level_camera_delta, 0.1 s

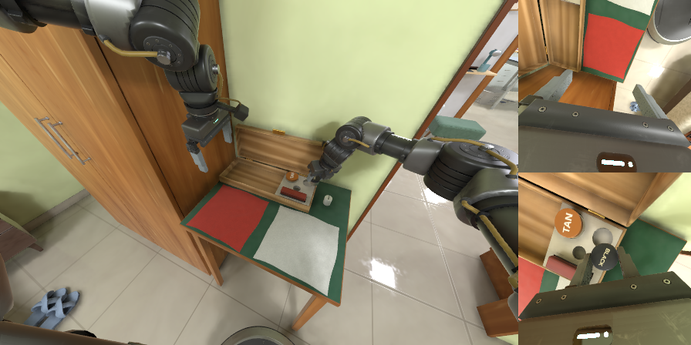R 241 510 542, -8 93 36, 98 1 21, 44. L -116 269 390, 1 98 19, -43 17 -89, 110. Base. Camera 616, 0 66 75, 100 0 0

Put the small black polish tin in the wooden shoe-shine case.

R490516529501510499490 L500500500 B500500500
